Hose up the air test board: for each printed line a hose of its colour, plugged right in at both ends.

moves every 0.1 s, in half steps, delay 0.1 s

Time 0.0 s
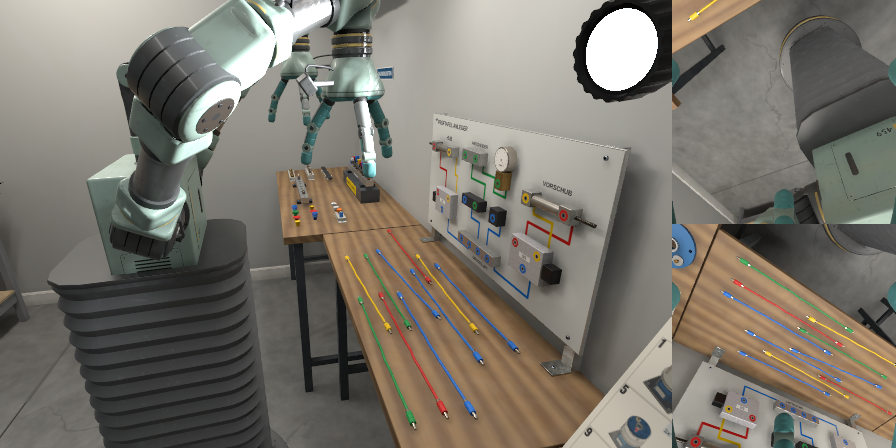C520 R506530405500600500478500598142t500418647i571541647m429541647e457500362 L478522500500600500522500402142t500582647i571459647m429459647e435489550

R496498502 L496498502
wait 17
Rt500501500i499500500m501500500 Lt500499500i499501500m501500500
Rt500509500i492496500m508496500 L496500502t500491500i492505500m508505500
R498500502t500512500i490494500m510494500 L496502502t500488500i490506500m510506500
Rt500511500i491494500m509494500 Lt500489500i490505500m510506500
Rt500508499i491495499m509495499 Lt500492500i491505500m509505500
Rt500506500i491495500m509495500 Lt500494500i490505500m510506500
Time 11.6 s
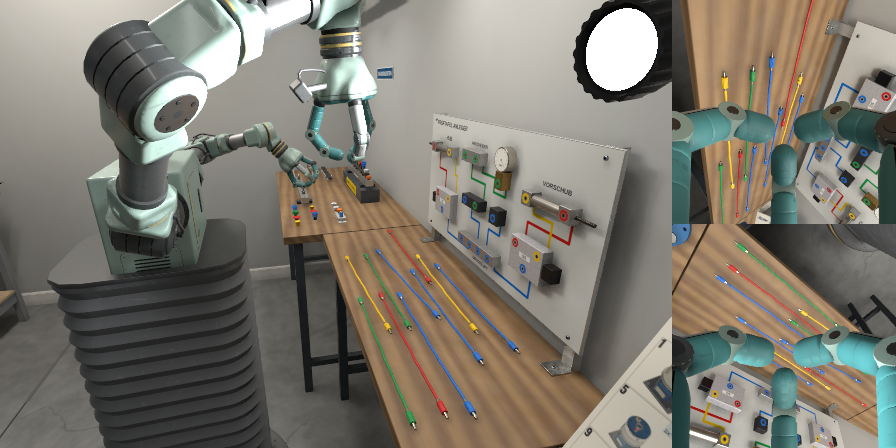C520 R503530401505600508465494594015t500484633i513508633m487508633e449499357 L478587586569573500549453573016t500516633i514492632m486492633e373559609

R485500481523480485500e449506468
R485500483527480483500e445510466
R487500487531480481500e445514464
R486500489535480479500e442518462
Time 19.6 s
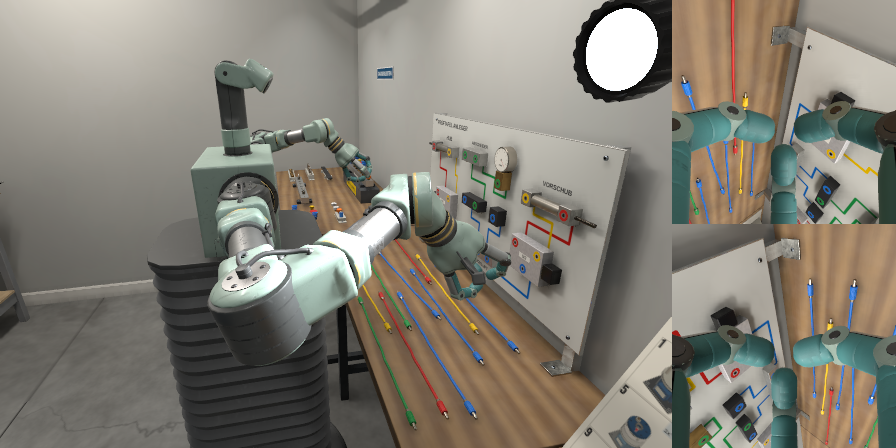C520 R564587404563573526425547548015t500484633i513508633m487508633e475558340 L528587600568573497553454571016t500516633i514492632m486492633e422559626

hold
hold
hold
hold
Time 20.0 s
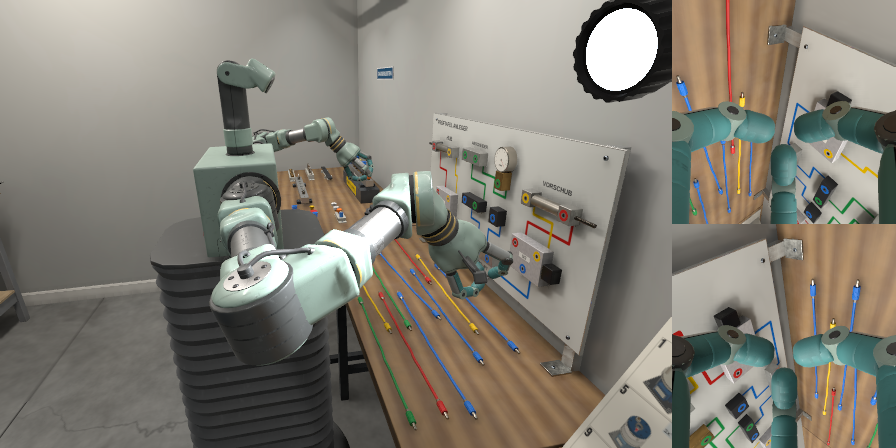C520 R563586403563573526426547548015t500484633i513508633m487508633e476559341 L528586600569573498552453571016t500516633i514492632m486492633e424559627

hold
hold
hold
hold
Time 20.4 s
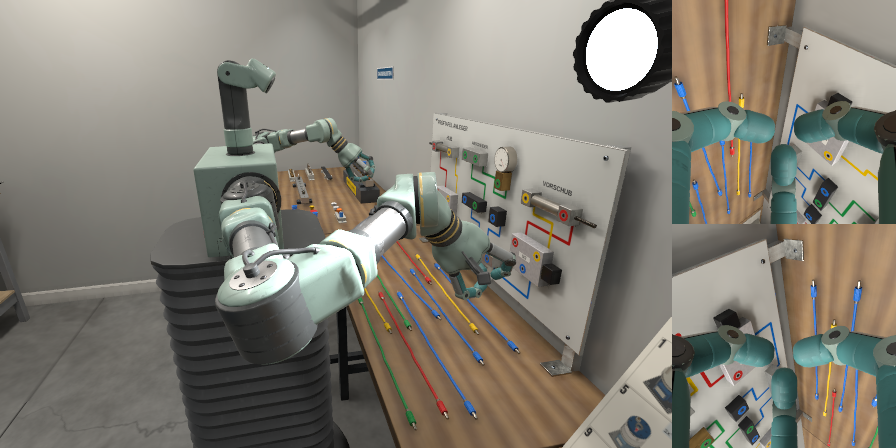C520 R565587404563573526426547548015t500484633i513508633m487508633e478558341 L530587600568573497553454571016t500516633i514492632m486492633e426559628

hold
hold
hold
hold
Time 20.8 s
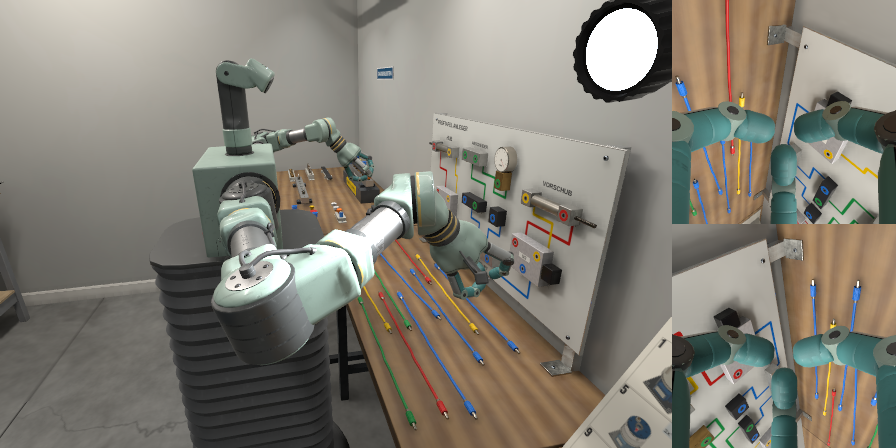C520 R564587404563573526426547548015t500484633i513508633m487508633e477558341 L529586600568573497553453571016t500516633i514492632m486492633e425559628

E504501
E518506
E534511
E539513
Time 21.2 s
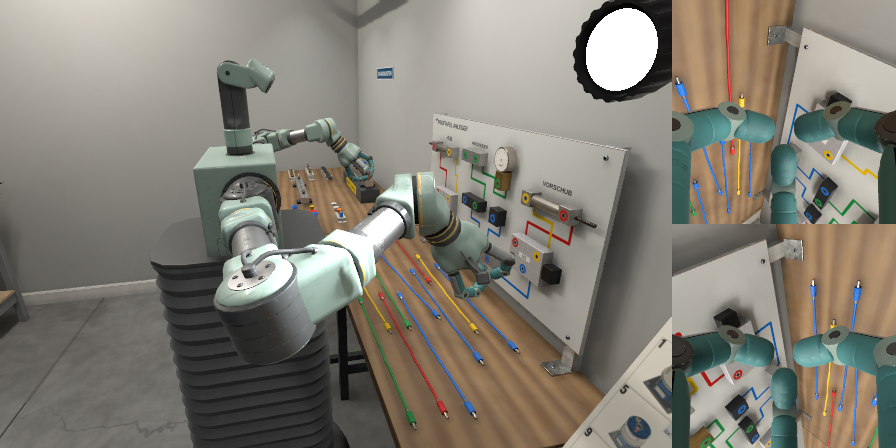C520 R565587404563573526426547548015t500484633i513508633m487508633e477558341 L529587600568573497553453571016t500516633i514492632m486492633e425559628

E529510
hold
hold
hold
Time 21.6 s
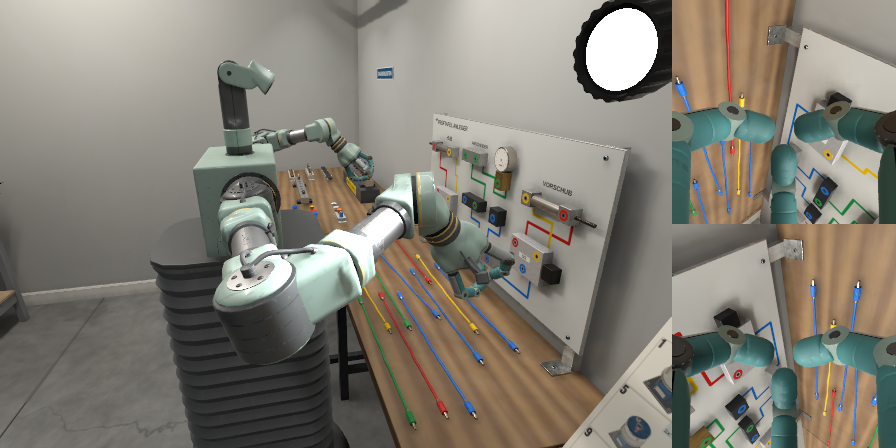C520 R565587404563573526426547548015t500484633i513508633m487508633e477558341 L529587600568573497553453571016t500516633i514492632m486492633e425559628

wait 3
B500502500
B500512500
B499527500
B499540500
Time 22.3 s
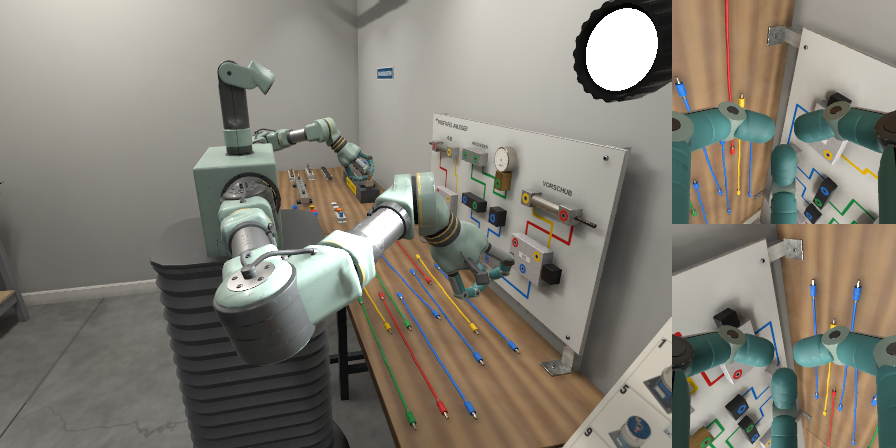C520 R565587404563573527426546548015t500484633i513508633m487508633e477558343 L529586600568573498553453571016t500516633i514492632m486492633e425559629

B499547501
B499546501
B499538500
B500522500
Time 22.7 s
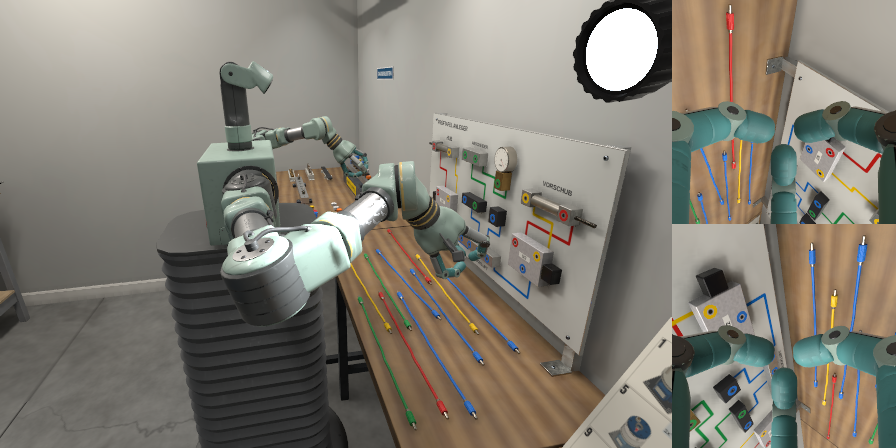C520 R561586425563573526426547547015t500484633i513508633m487508633e474558361 L524587621568573497552454572016t500516633i514492632m486492633e421559647

hold
L502488476
hold
hold
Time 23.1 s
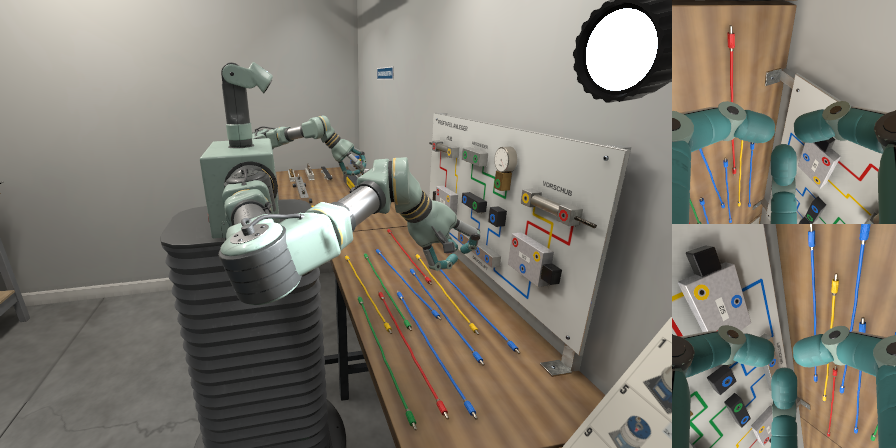C520 R560587428563573526426547548015t500484633i513508633m487508633e472559366 L524586625568573497553453571016t500516633i514492632m486492633e421558652

hold
hold
hold
hold
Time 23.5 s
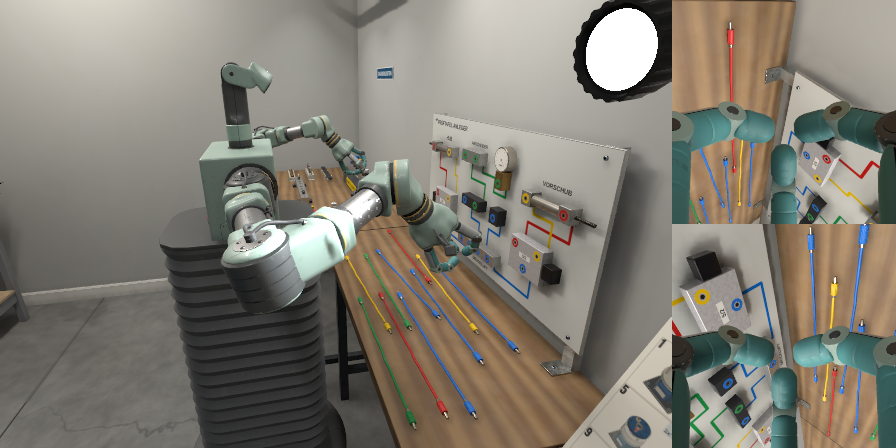C520 R560587429563573526426547548015t500484633i513508633m487508633e473558366 L524587625568573497552453571016t500516633i514492632m486492633e420559652

hold
hold
hold
hold
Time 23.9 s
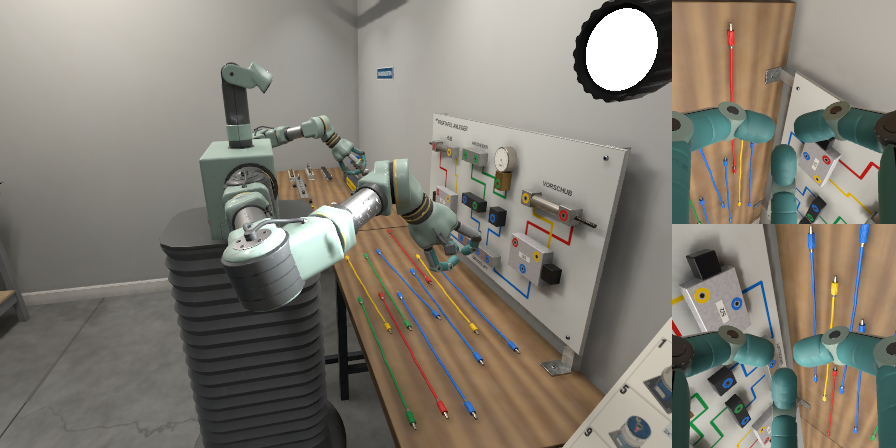C520 R560587428563573526426547548015t500484633i513508633m487508633e473558366 L524586624568573498553453571016t500516633i514492632m486492633e420559652

hold
R499504520500502500500 L500506498500498500500
R502512541498506502500 L503512492502494502500
R505526572494518509500 L508524487503484509500
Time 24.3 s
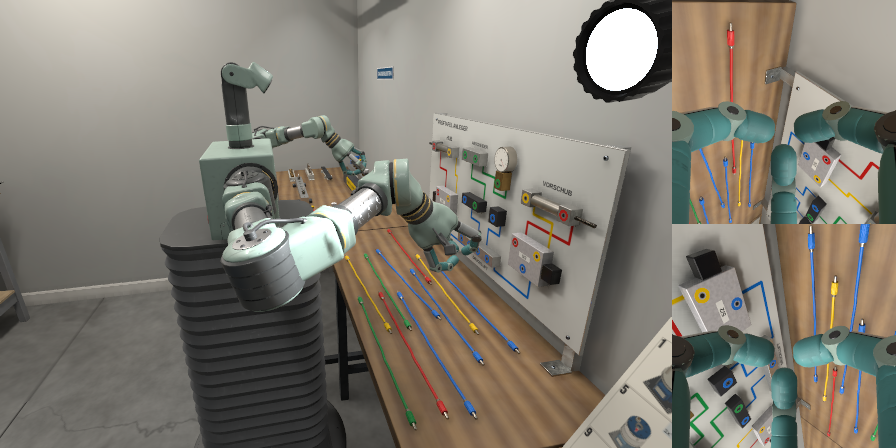C520 R560587429563573526426547548015t500484633i513508633m487508633e473558366 L524587625568573498552453571016t500516633i514492632m486492633e420559652

R507534596492530515500 L513532484504472515500
R510540615489538517500 L517542480505464519500
R512542627489542517500 L520546479505462521500
R511544633490540515500e684466628 L522548479505462519500
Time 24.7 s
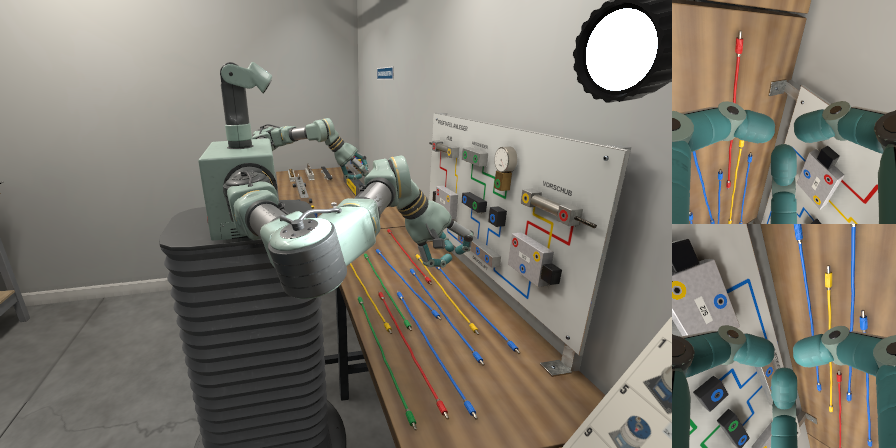C520 R561592442560578515429544555015t500484633i513508633m487508633e491557373 L526592622563577507546455577016t500516633i514492632m486492633e428557653

R509546635490540513500 L522548479505464517500
R507548635490538513500 L520552477506466515500
R509550635490536513500 L522552479506468515500
R509554635492534513500 L524554477506468515500
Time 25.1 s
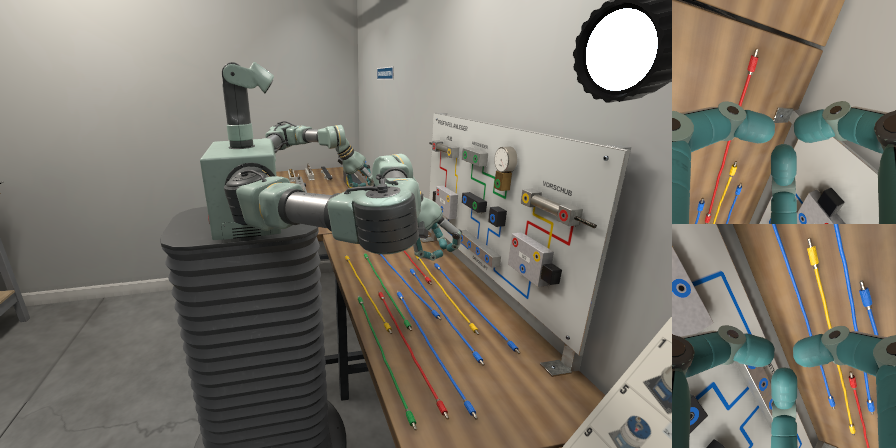C520 R562601463555583497439542567015t500484633i513508633m487508633e519551395 L529600620552583521534458584016t500516633i514492632m486492633e444553651

R511554633492534513500 L525554480505470517500
R509556633492534513500 L528556478505470517500
R510558631492534513500 L530558478505468517500
R508560631492534515500 L532560479506468515500
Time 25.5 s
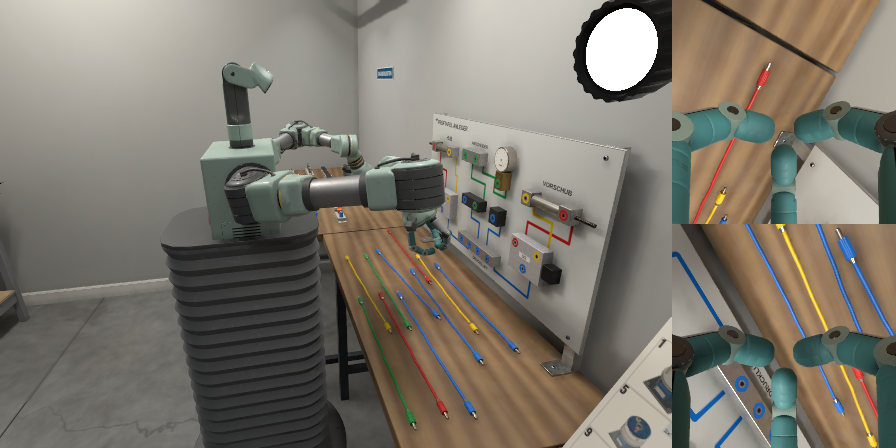C520 R564610485547587483450542576015t500484633i513508633m487508633e536547426 L534610617539587531524458588016t500516633i514492632m486492633e460552647

R510564629492534515500 L534562479506466515500e602500447
R510566627492536515500 L538566480505466517500
R511568623491538517500 L544568481505464519500
R509570611489542517500 L549570484505462519500
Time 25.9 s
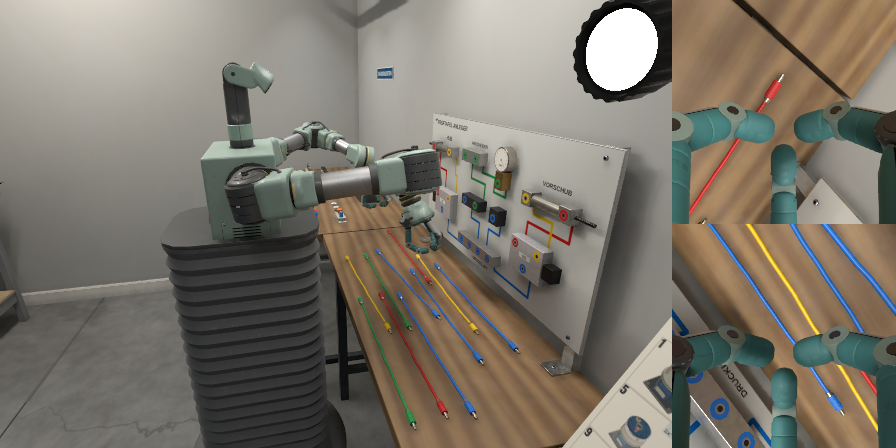C520 R565621506535589469462543582015t500484633i513508633m487508633e541549456 L539621615524589539511457590016t500516633i514492632m486492633e477552640

R509568597489542517500 L551568488505460519500
R507560570492538515500 L546558491505464517500
R505546545494532513500 L537546494506470515500
R501532522496524510500 L527530496504478511500
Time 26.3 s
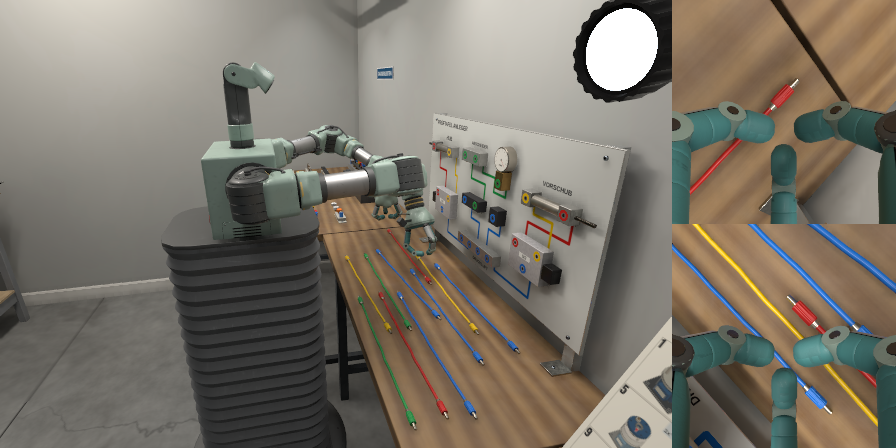C520 R566632523517589457477546586015t500484633i513508633m487508633e537559483 L547632613505589545496455589016t500516633i514492632m486492633e492555628

R499520508497518506500 L519520497503484509500
hold
hold
hold
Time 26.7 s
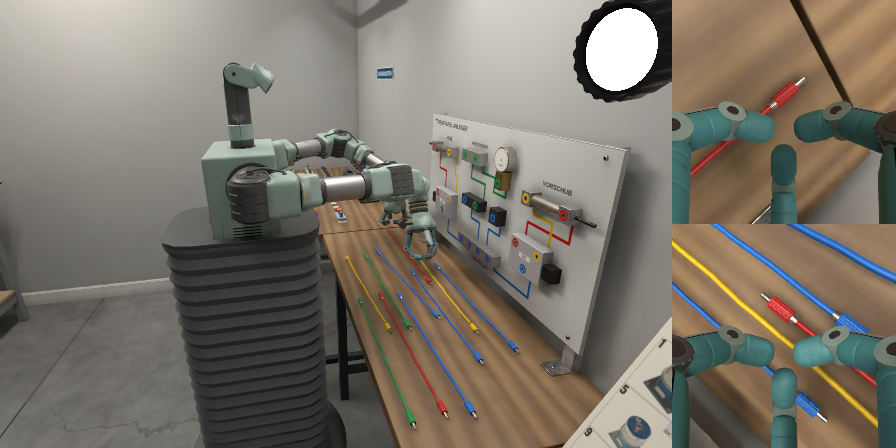C520 R566637526507588454486547587015t500484633i513508633m487508633e534564491 L551637613495588546489453588016t500516633i514492632m486492633e499558622

L498498498
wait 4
R499496496
hold
hold
R503514470
